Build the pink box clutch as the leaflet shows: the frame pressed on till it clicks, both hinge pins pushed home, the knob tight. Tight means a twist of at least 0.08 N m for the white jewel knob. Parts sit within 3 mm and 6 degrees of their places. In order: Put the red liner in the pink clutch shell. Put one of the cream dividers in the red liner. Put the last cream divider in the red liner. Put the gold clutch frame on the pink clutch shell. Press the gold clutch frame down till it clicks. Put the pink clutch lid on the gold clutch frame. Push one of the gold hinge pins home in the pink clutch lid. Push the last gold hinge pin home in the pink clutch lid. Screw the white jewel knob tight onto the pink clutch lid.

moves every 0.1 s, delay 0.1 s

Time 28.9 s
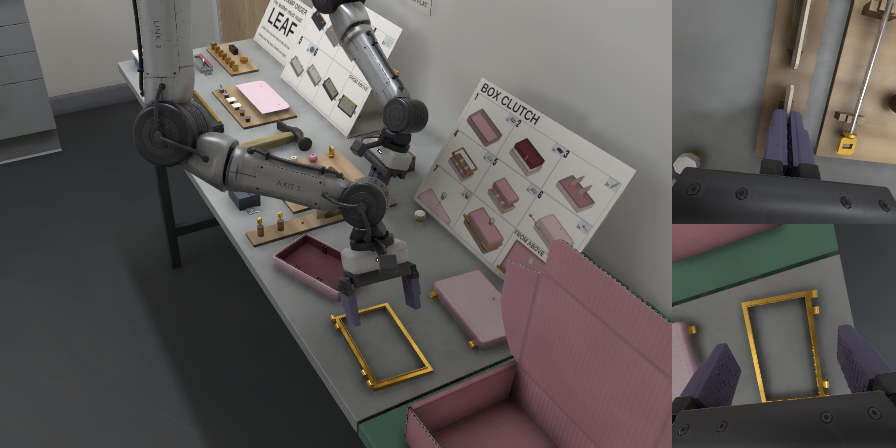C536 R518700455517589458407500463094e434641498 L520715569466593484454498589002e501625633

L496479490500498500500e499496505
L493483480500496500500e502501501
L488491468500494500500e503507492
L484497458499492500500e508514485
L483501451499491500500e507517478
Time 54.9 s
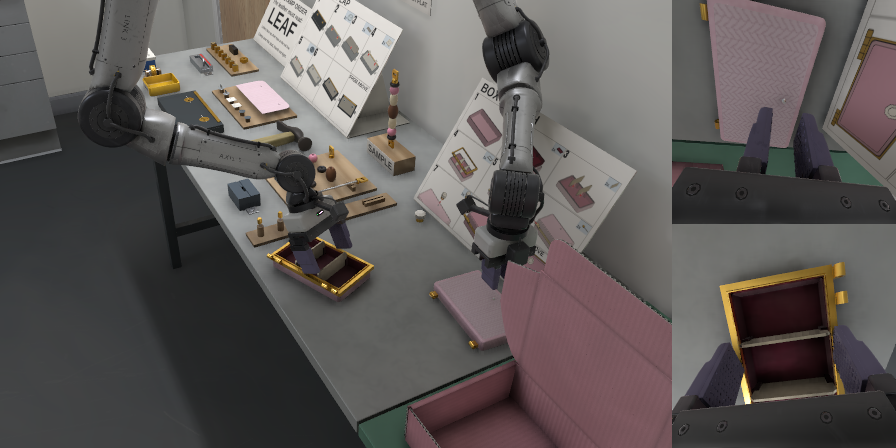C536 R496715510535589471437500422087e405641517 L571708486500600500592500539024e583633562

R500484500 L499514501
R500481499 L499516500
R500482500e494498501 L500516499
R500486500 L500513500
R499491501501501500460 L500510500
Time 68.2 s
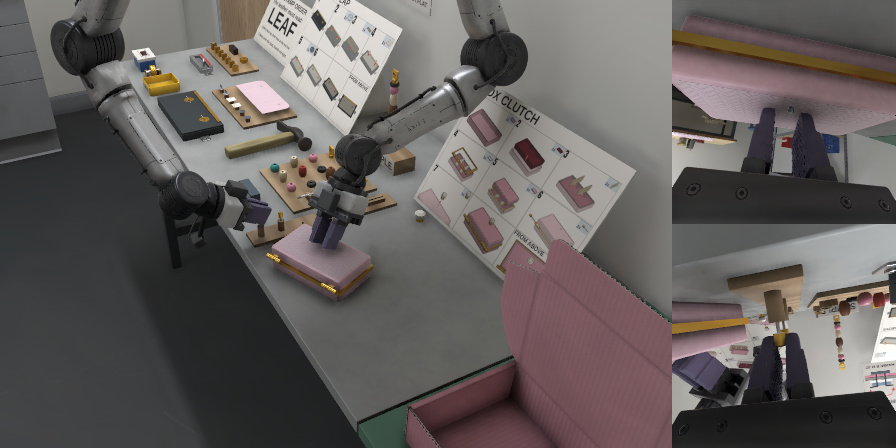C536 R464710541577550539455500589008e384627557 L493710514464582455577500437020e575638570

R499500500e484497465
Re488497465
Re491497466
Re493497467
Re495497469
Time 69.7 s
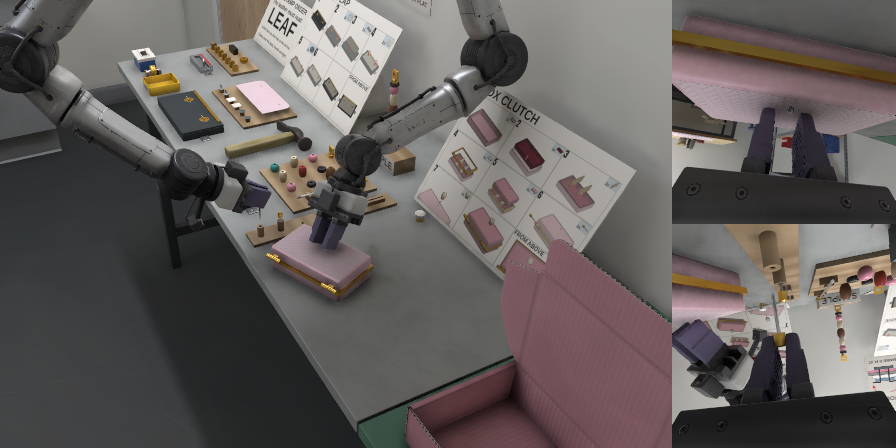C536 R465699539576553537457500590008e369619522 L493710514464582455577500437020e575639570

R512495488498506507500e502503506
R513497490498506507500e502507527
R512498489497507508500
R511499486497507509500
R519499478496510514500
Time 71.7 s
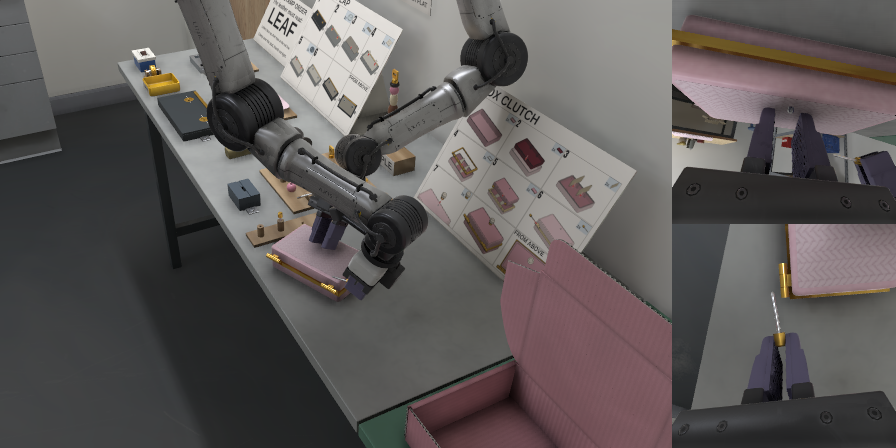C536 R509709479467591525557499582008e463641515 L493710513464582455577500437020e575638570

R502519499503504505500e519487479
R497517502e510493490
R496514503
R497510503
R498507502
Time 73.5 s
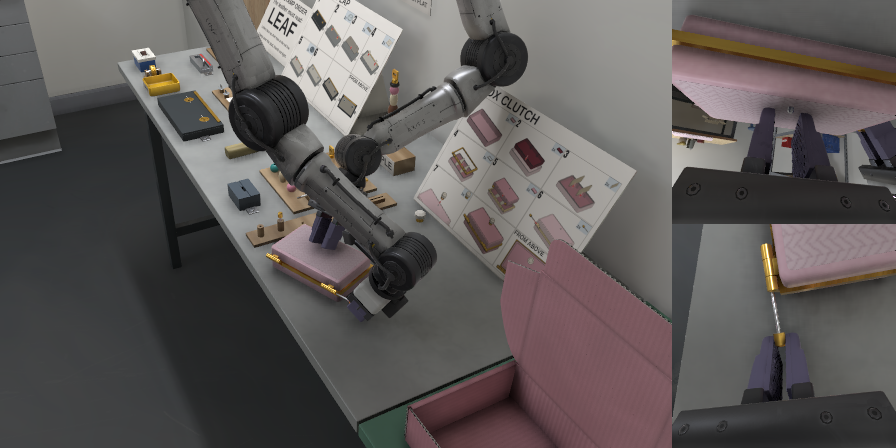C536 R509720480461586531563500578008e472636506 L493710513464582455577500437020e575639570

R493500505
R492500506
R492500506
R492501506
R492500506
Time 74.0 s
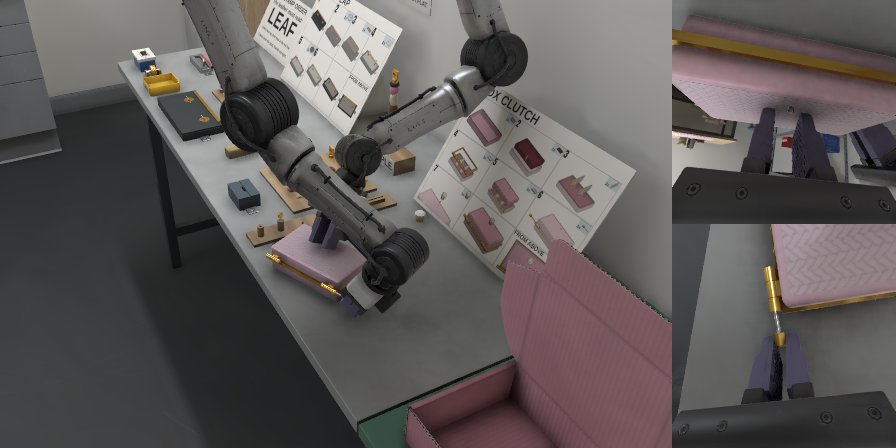C536 R506720483460586531562500578008e467639510 L493710513464582455577500437020e575639570

R492500506
R493500505
R495500504 L501507500501500500500
R497501502
R497501502
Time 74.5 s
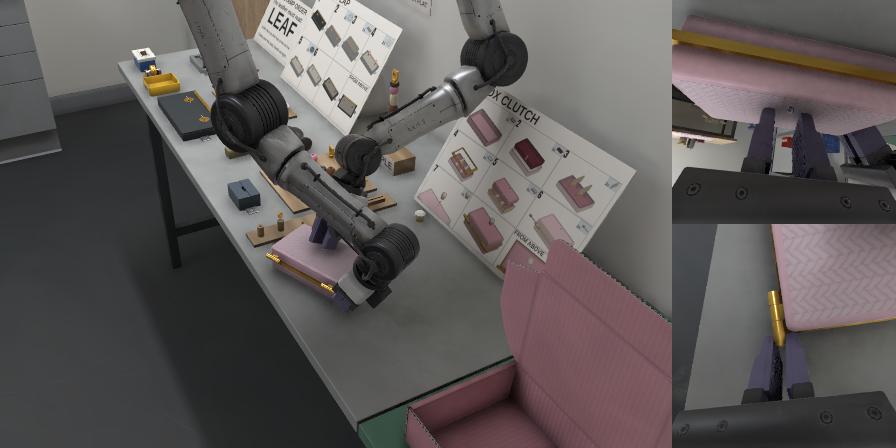C536 R503720485461587531562500578008e463641514 L493710513463582456577500436020e575638569

hold
hold
R498501502501500500515
R498501502501500500509
hold
hold
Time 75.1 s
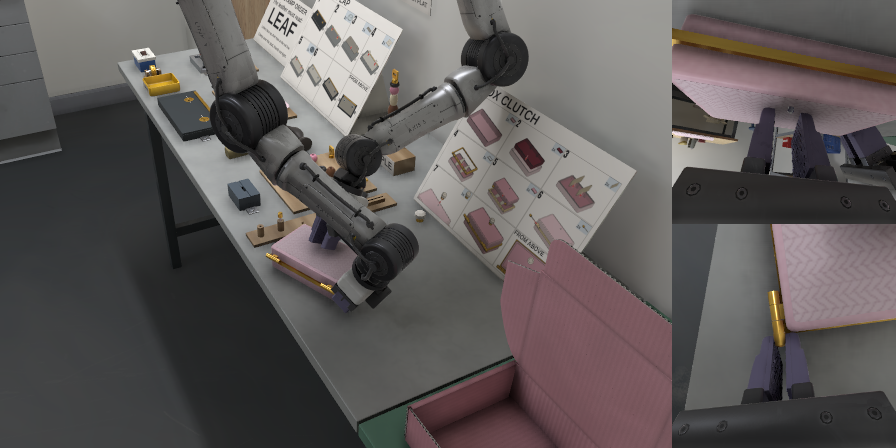C536 R503720485461587531562500578008e463641514 L493710513463582456577501436020e575638569

hold
R499500502
R499499502
R499496501
R500491500
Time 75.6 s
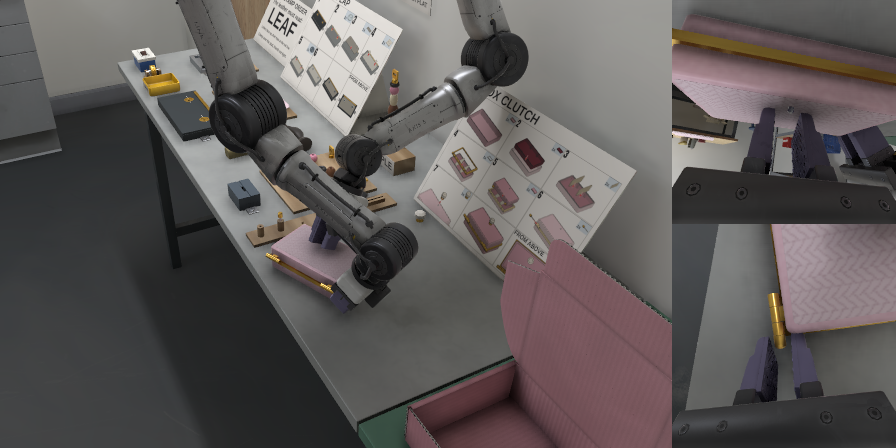C536 R502719486461587532563500578017e462642514 L493710513463582456577501436020e575638569

R502485499
R504482498
R505480496
R504481496
R503486497
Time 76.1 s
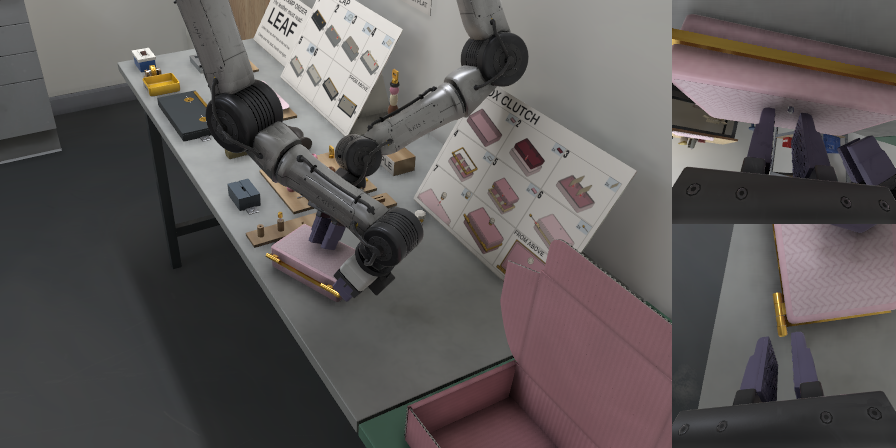C536 R504710484461586532562500578017e461642516 L493710513463582456577500436020e575638569

R499491500499499499509
R495495502498496496500
R487496505496491492500
R479494507493486488500
R474492511491482484500
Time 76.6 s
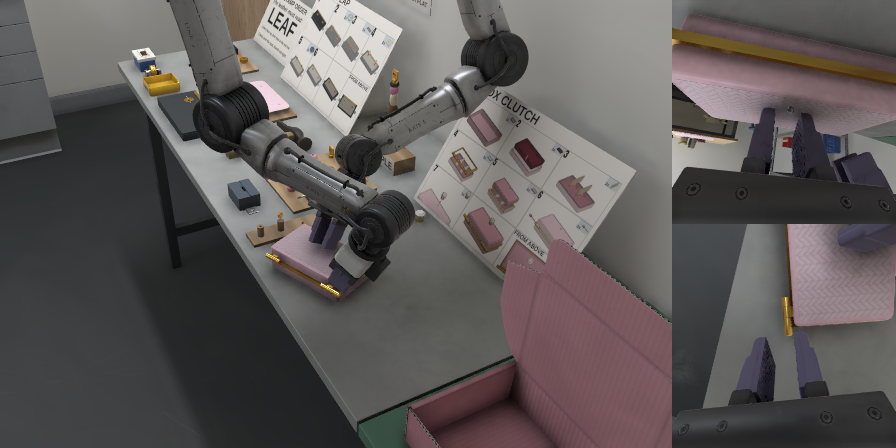C536 R501706485466591524555498584026e454644519 L493710513463582456577500436020e575638569

R471491513490479481500
R471491517491478480500
R474493521493477479500
R478495525496477478500
R481496530498477477500
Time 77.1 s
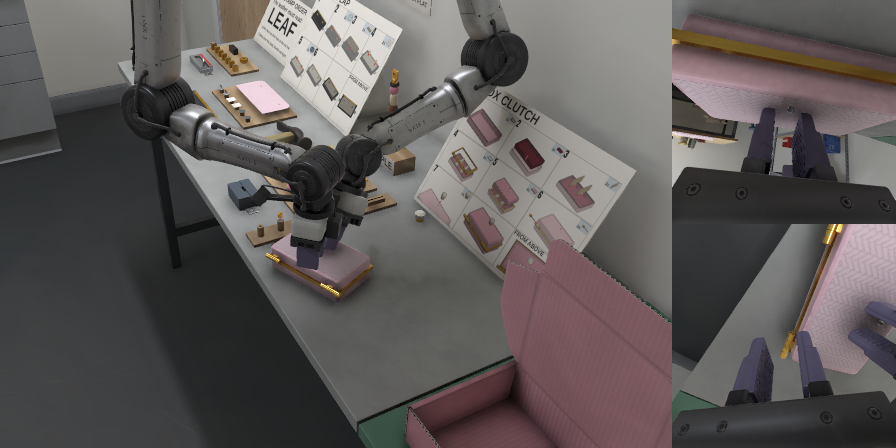C536 R487701494497600501518499598026e421646532 L493710513463582456577500436020e576638569

R484498534500477477500
R486499536502477477500
R486499537503478477500
R485499538505478477500
R486499539507477478500
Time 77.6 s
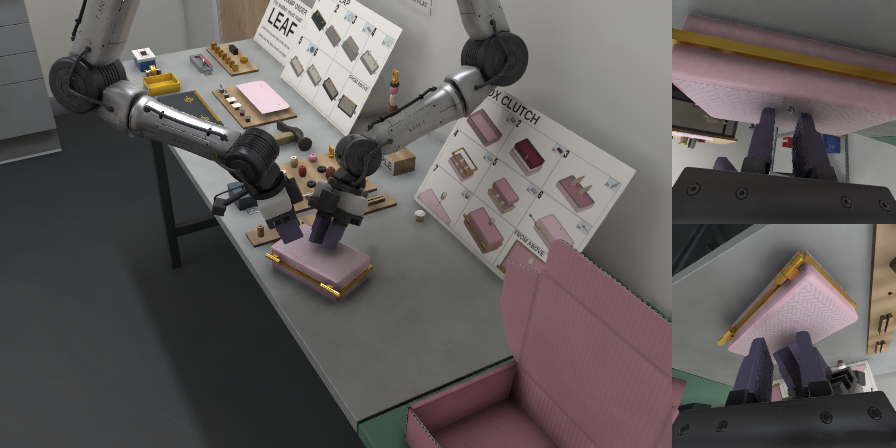C536 R478700513537592511475499597026e391635536 L493710513463582456577500436020e575638569

R488500539509477478500
R491501540511478479500
R494501541513478481500e494492471
R496501540514479483500e503500479
R498502538514480485500
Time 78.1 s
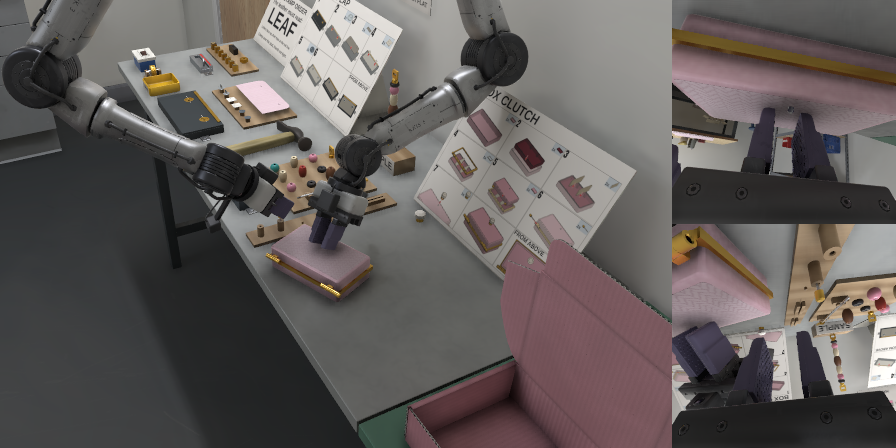C536 R473700535556568546437499578026e378626523 L493710513463582456577500436020e575638569

R498502530511483488500
R500501521508488491500
R500501512505493495500
R500500505
hold
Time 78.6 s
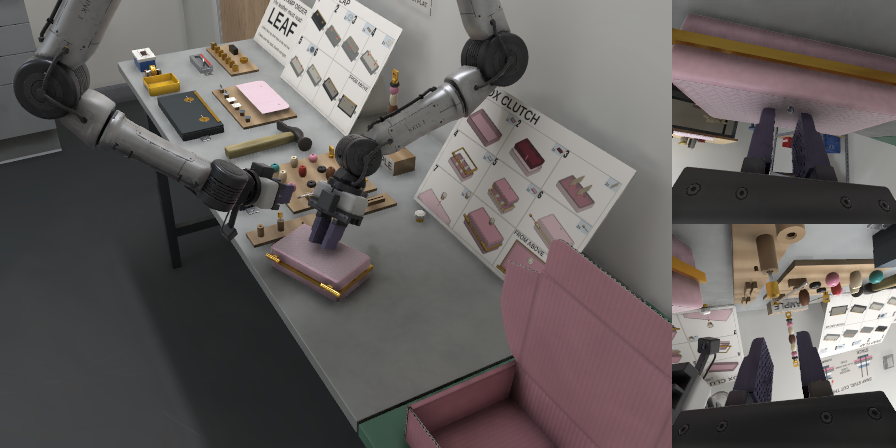C536 R473700547553550568421500562026e382629519 L493710513463582456577500436020e575638569

R500500500500500500500
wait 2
R500504500
R499508500
R500513499
R500517499
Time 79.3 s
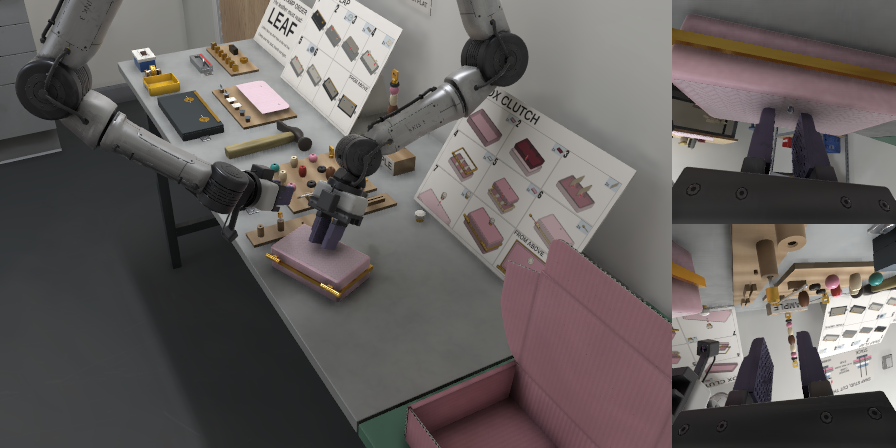C536 R473702547553550568421500562026e383630520 L493710513463582456577500436020e575638569

R500517500
R499514501
R500510500
R500506500500500500474
R500503500
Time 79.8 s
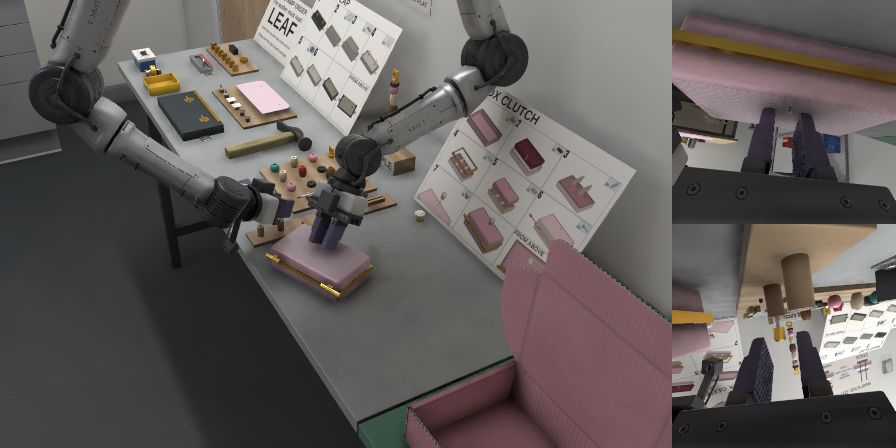C536 R473710547554550568421500562026e387633521 L493710513463582456577500436020e575638569

hold
hold
hold
hold
hold
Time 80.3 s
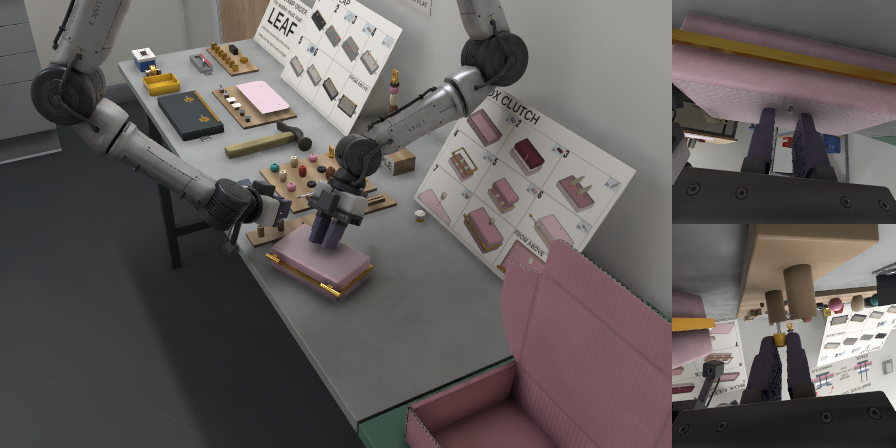C536 R473710547553550568421500562009e387633521 L493710513463582456577500436020e575638569

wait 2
R499497500
R499493500
R500488500
R500484501
R500480501500499500500
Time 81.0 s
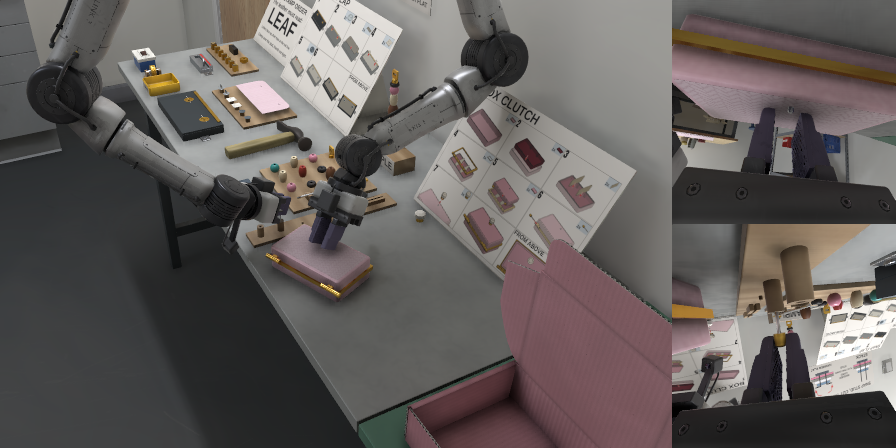C536 R473707546553550568421500562008e386632521 L493710513463582456577500436020e575638569

R499480500499498501500
R497485498496495502500
R494491497492490504500
R490498495486484507500
R487505492481480509500
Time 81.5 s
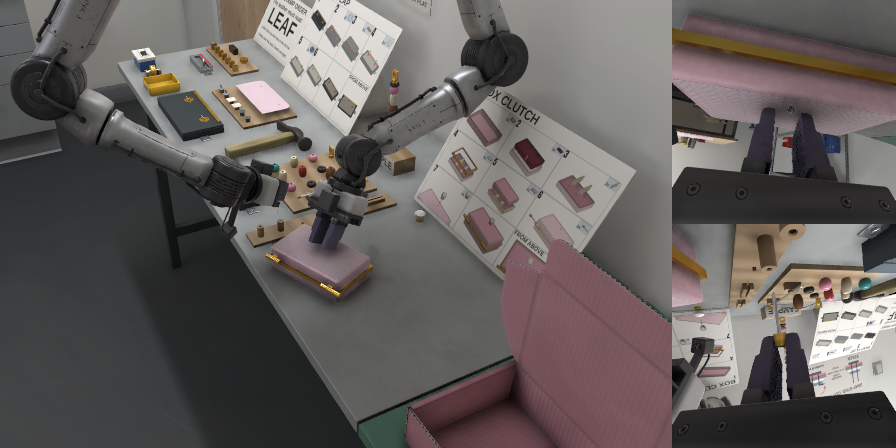C536 R471699546546556569416501555008e382628516 L493710513463582456577500436020e576638569

R486509490478478510500
R486509490477477509500
R486509489476476506500
R486509488475476504500
R487509488475477501500
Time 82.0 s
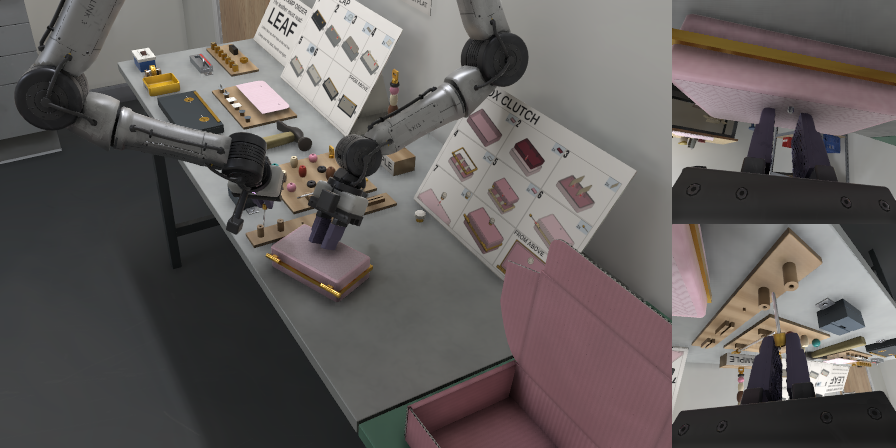C536 R464703541510586551401502516008e385629509 L493710513463582456577500436020e575638569

R488509488475476499500
R489508488476476497500
R490507487476477495500
R490507487476477493500
R491507488477476490500
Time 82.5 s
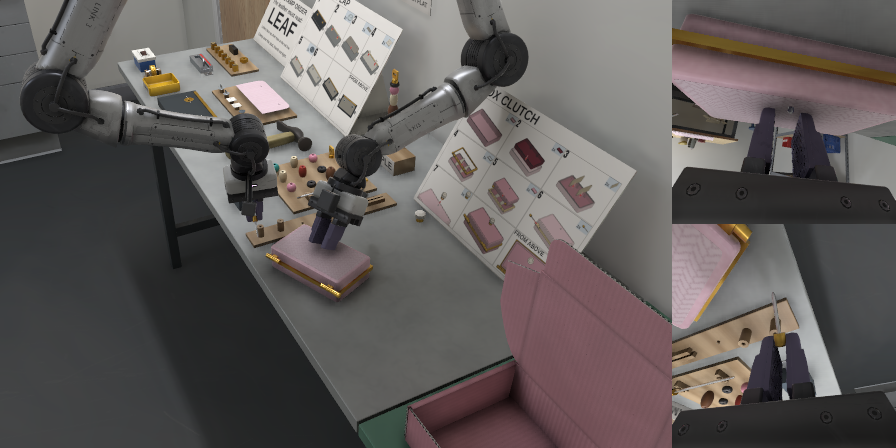C536 R458707534500600508404502471008e386629508 L493710513463582456577500436020e575638569

R492507488478476488500
R493506489479477487500
R494506490482479486500
R496508491485481487500
R499511493489487491500
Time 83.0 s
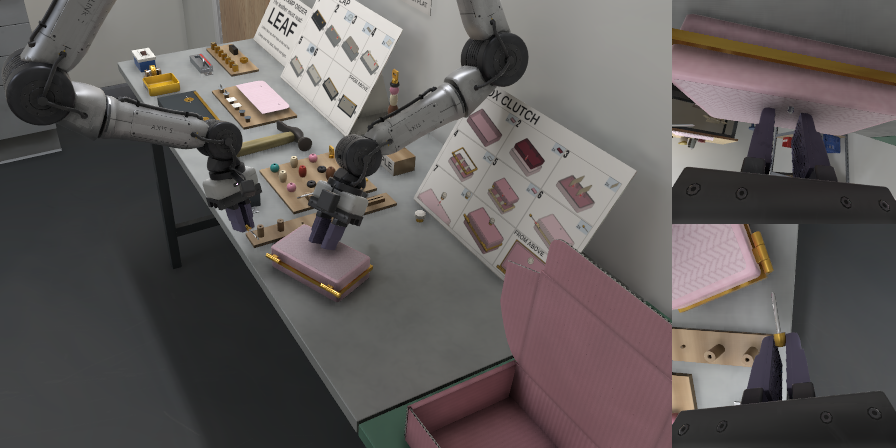C536 R454711527526593474426501433008e380625508 L493710513463582456577500436020e575638569

R501514495494492494500
R503515496497496497500
R504515496
R504512497
R501508498
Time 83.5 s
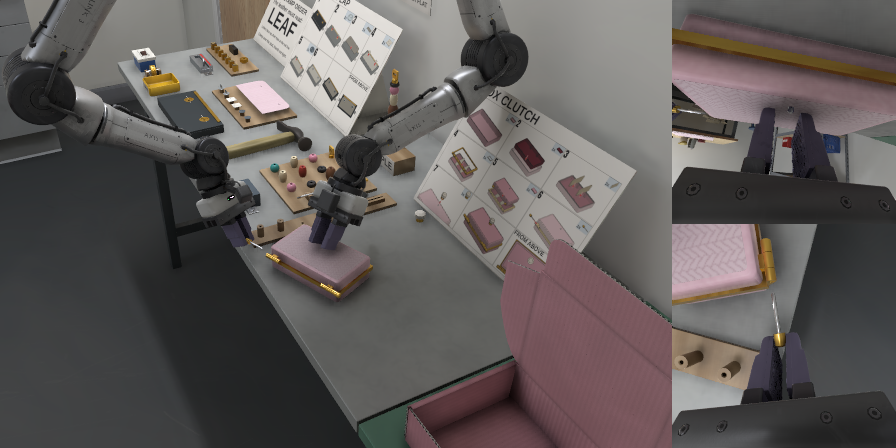C536 R455718525539586468437500422008e381626509 L493710513463582456577500436020e575638569

hold
R500501500
hold
hold
R501500500
hold
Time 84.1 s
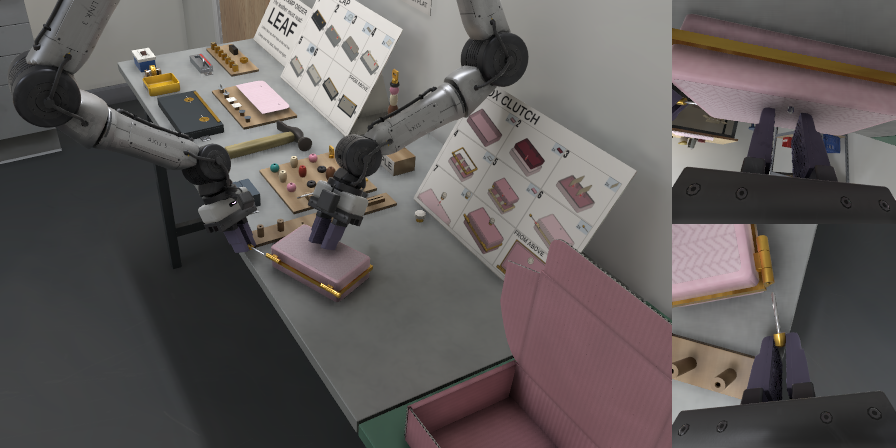C536 R455720524539587468437500423008e382627510 L493710513463582456577500436020e575638569

R502500500
R503500499
R504500498
R503500498501501501500
R503500498
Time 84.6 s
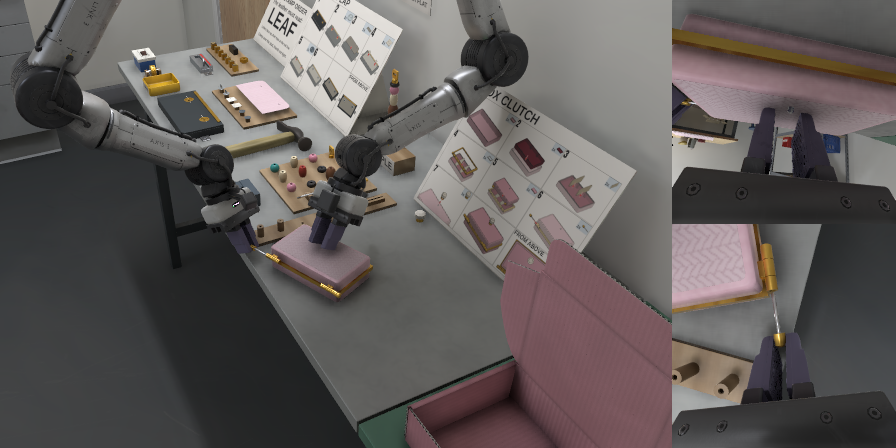C536 R457720523539587468437500423008e383628509 L493710513463582456577500436020e575638569

R504500497500500500500
R506500495
R507500495
R506500495
R507500495
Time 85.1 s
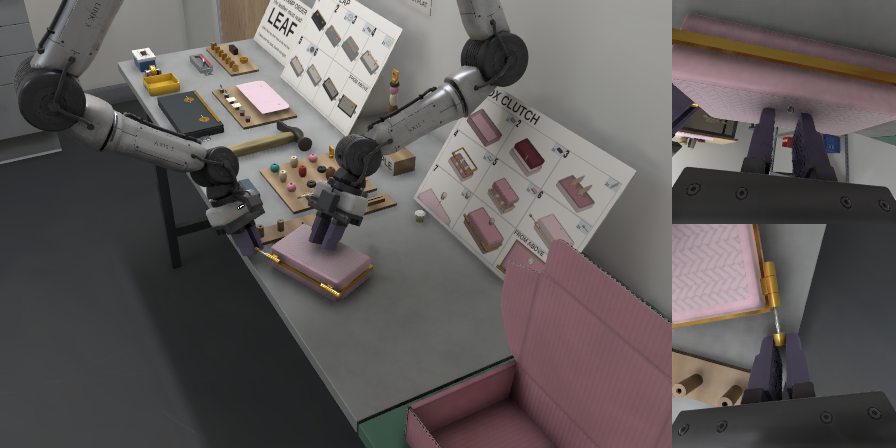C536 R459720521538587468436500423008e384628508 L493710513463582456577500436020e575638569

R507500494
R507500494
R507500495
R506500495
R504500497
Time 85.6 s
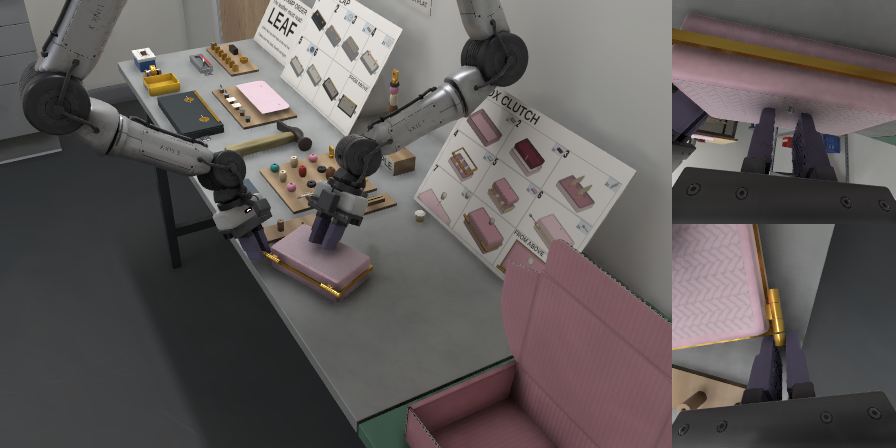C536 R463720518538587468436500423008e387629506 L493710513463582456577500436020e575638569

R504500497
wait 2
R504500497
L501507502
R504500498500500499514
R504500498500500499508 L501506502
L501504502
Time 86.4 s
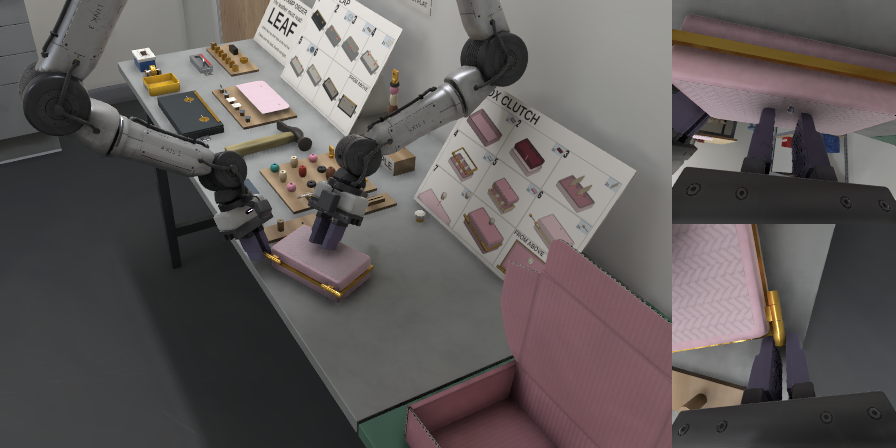C536 R463720517538587469436500423008e387629506 L493710513463582455577500437020e576638569

L501500502
L500494502
L499487501
L500483499
R499498500 L501485499e507496496
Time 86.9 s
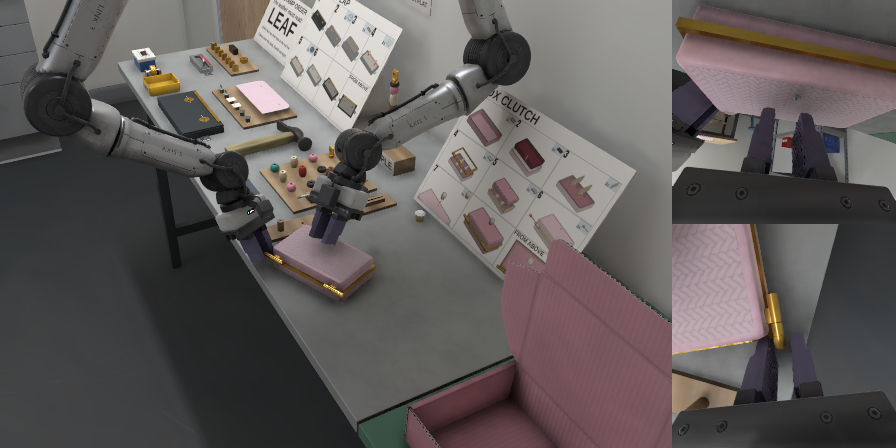C536 R464720517538587469436500423016e387629506 L493706514464582456577500437020e577638569

R499494501 L501489500500499500522e505497498
R498488502 L502495502500496500500e500500505
R497483503 L505500504501491499500
R495480504 L510502507503483498500
R495481504 L514502508504476498500
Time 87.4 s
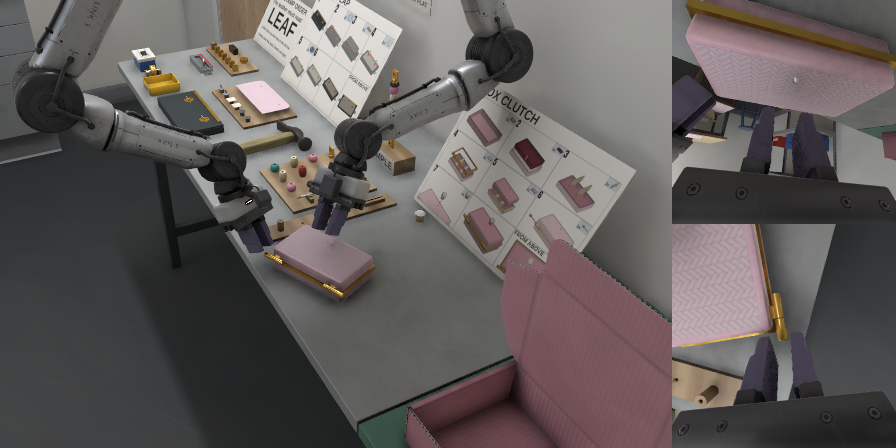C536 R463714518538587469436500423016e385627505 L495702515469583454583500444025e578637571

R496484503 L517503511505471498500
R497489502500501501483 L519504513505468498500e484508532
R499495501502504502500 L519503513505467499500e483507529
R501499500504508504500 L520502513505467499500e482506527
R501501499508514506500 L520502514506467500500e482504525
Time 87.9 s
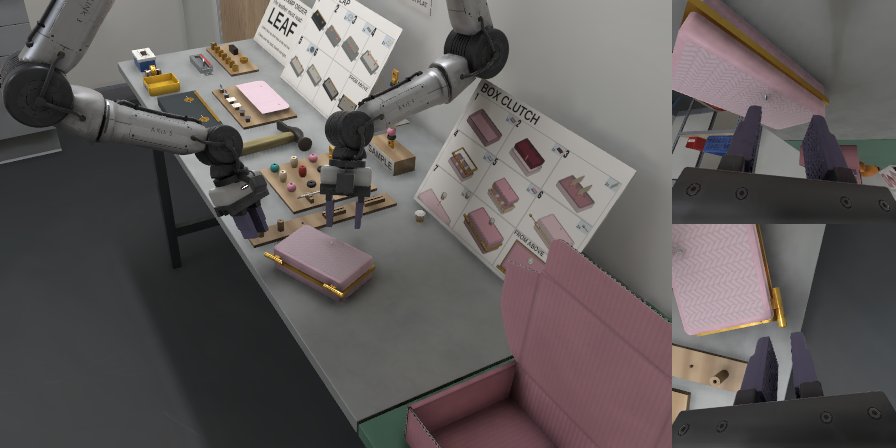C536 R461708519535588469433500426016e381625504 L504703521498588453600501497042e570642588

R501501499512519509500 L519502515506467501500e482503522
R501501498515523511500 L518502514505467501500e483503520
R501501499517525511500 L518502514505467502500e483502519
R501500501518527509500 L518501515505467503500e485501519
R502500501519527507500 L517501515504467503500e486500518
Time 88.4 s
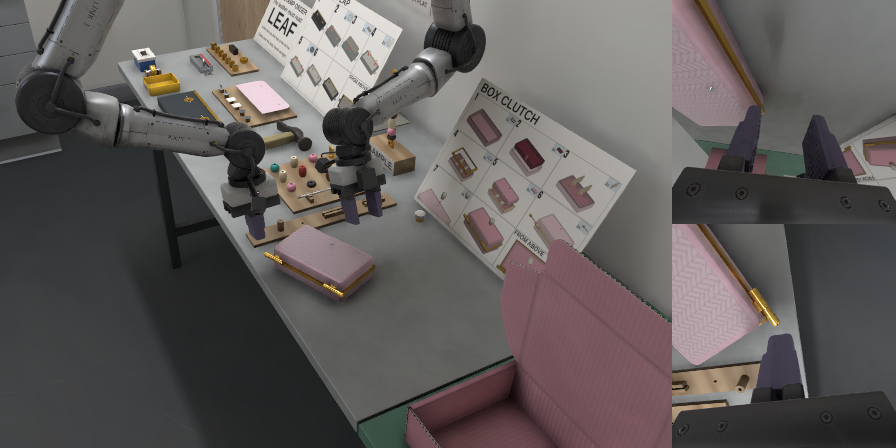C536 R462708519509598485409502458000e386628504 L515704529520593469583501556042e561644600

R503500502520526505500 L516501515504468503500e486500517
R504499501520527504500 L516501515503468504500e486499517
R504499501520527502500 L517501515503467505500e487498517
R505499501521527499500 L517501515503467505500e488497516
R505498501521527496500 L515501514502467505500e488497516
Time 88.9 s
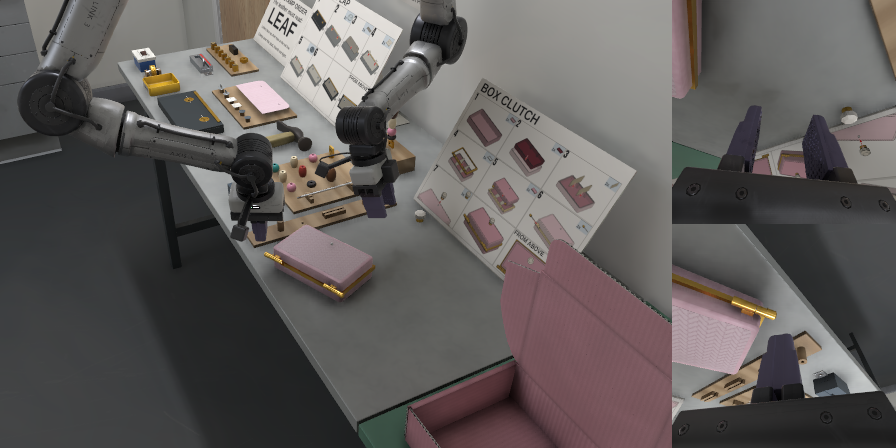C536 R464707519503598520400502508000e388629504 L524705537525596490535501594042e554643609

R506498500520526495500 L514501514501468505500
R507498500519526493500 L515501515500468505500
R508498500518527491500 L516501515499467505500
R508497499517527488500 L515502514499467506500e488495517
R508496498516527487500e488496515 L514502513498468505500e489495516
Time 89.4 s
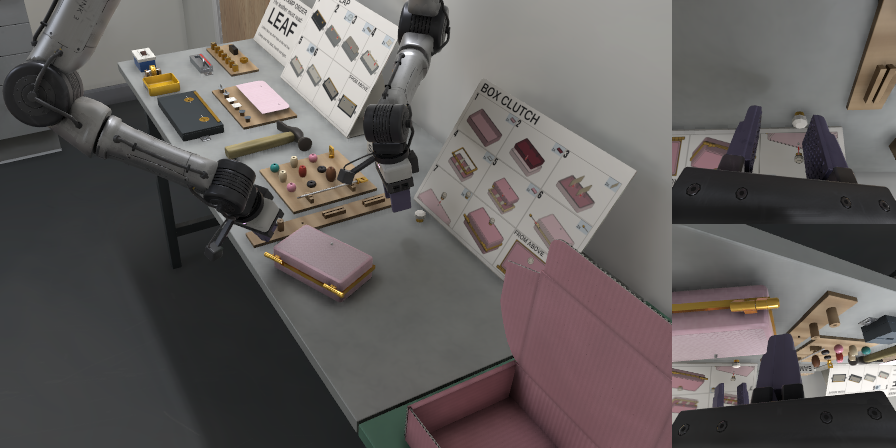C536 R468706519532583545417502556000e383627506 L532705545516599504474501596042e547641619

R509496497515527485500e489498519 L515503512497468504500e486494516
R509497498514526484500e491499523 L514504513497468504500e484493515
R508497496511526484500e494502529 L514506513496468504500e483493514
R509497495509525484500 L515506512496468504500e481494513
R507500496507520486500 L514506511496470503500e482494511
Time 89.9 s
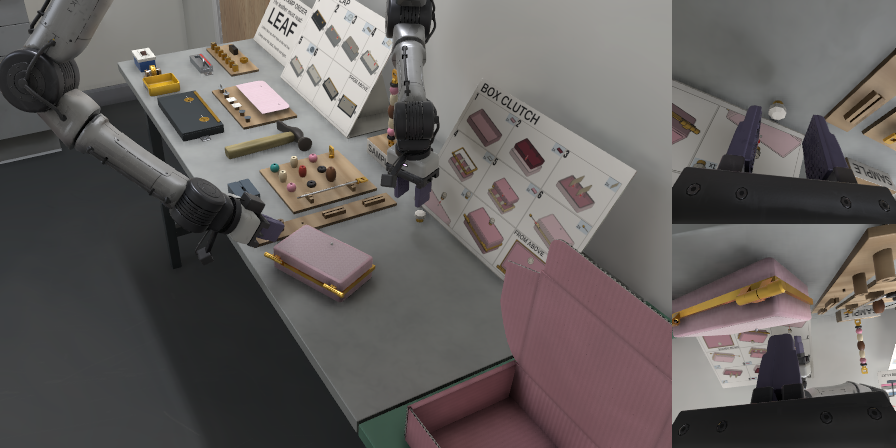C536 R472704517574557537455501589000e378626517 L540708552505600504423501564042e539638627

R506503498505515489500 L512505509496474502500e483495508
R505505499503509494500 L509504507497480501500
R505508500501504497500 L505503504498487501500e484497502
R504509500 L502502501499494500500e488498500
R504508501 L501501500
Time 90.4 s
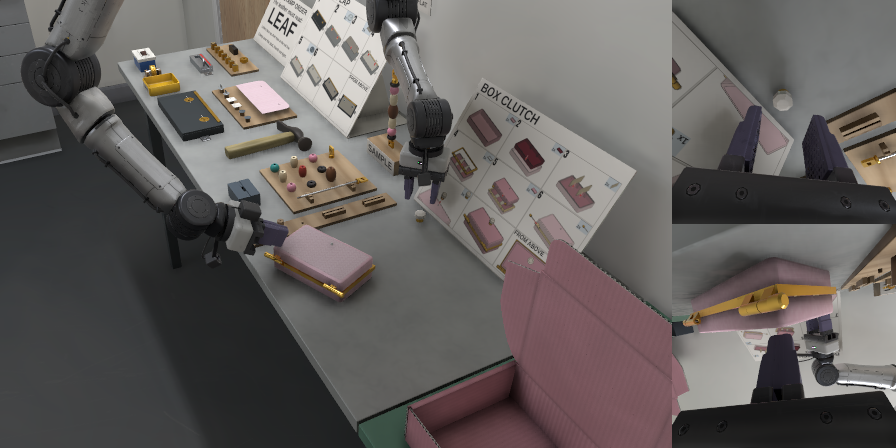C536 R475707516587543524473500596000e382630531 L545710555500600500405500530042e530635631

R502506501 L501500500500500500500
R501505500
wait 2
R499505502
hold
L500500501
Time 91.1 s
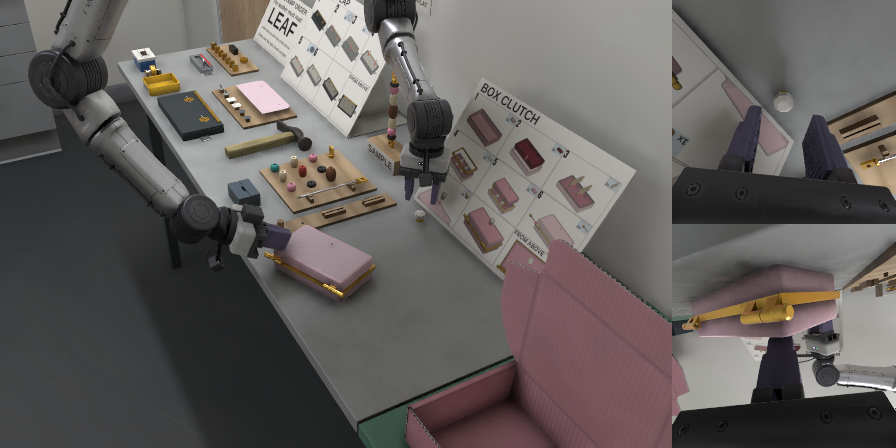C536 R476708516587542524473501596000e384632532 L545710555500600500405500530042e529635630

L500503501
L500506501
L500511501
L500516501
L500518501
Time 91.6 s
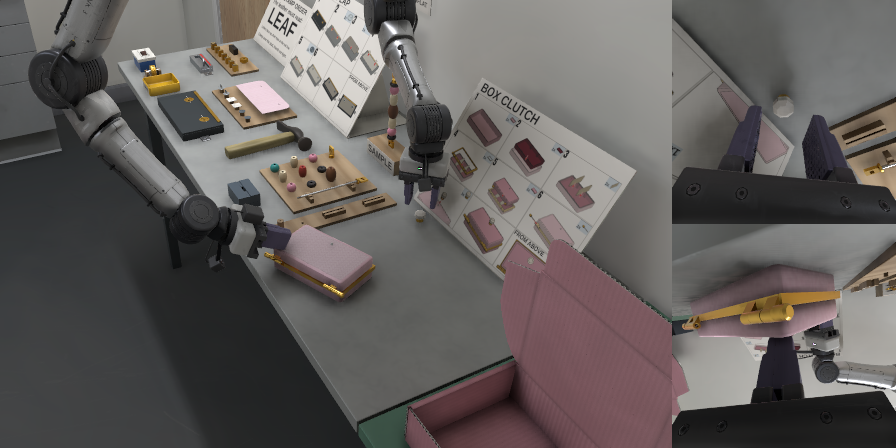C536 R476708516587542524473501596000e384632532 L545714555500600500405500530042e529636630

L500517500
L500514501
L500511501
L501507501
L501504500
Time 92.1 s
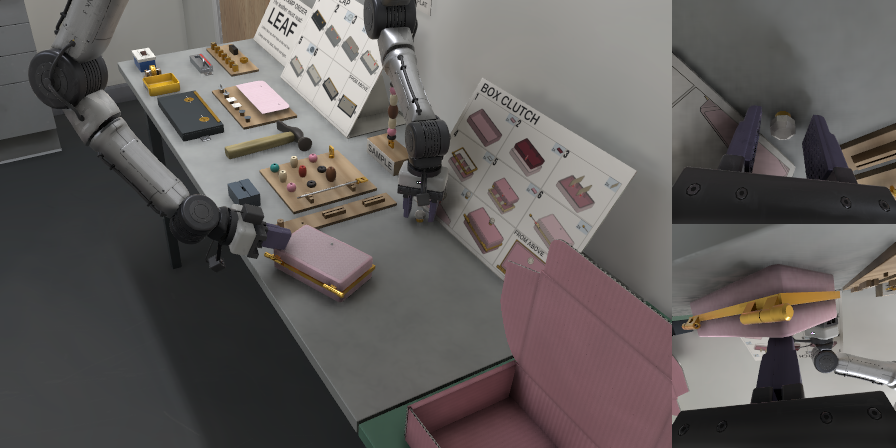C536 R476708516587542524473501596000e384632532 L545722555500600500405500530042e529637626

hold
hold
hold
L500501501500500500473
hold
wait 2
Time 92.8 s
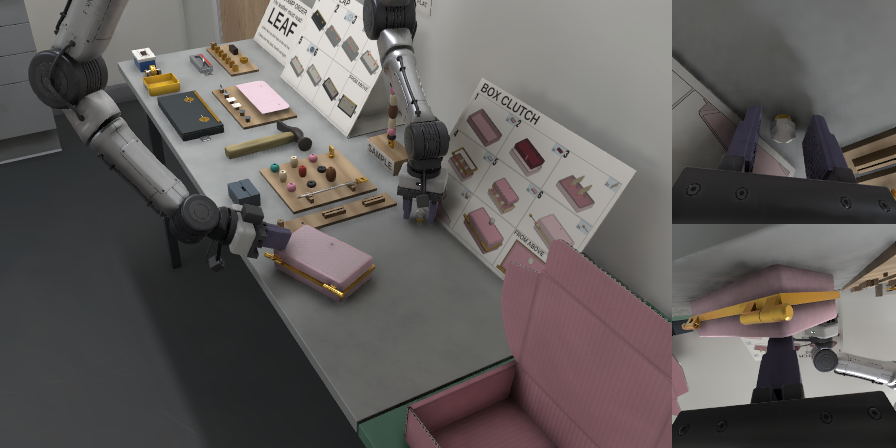C536 R476708516587542524473501596000e384632532 L545722555501600500405501530042e528637626

hold
hold
hold
hold
L500498501
L500494501500500500490
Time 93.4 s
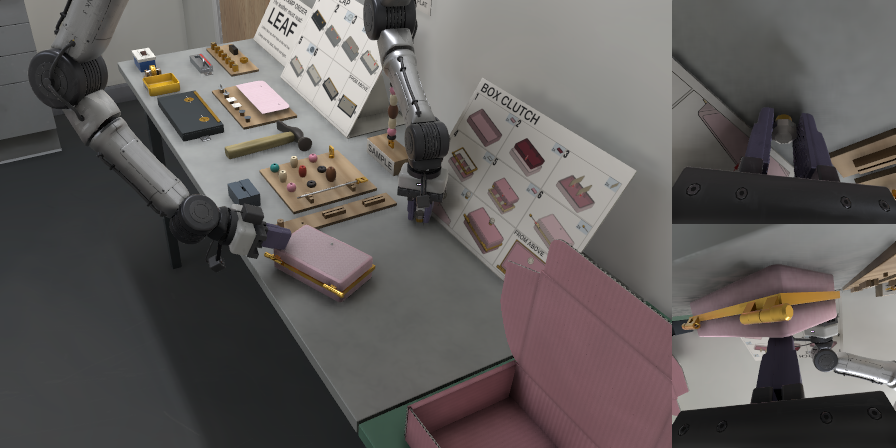C536 R476708516587542524473501596000e384632532 L545722555500600500405500530022e529637626

L501488501e503498506
L501481501e503497508
L500475500e500496509
L499471500
L496472498
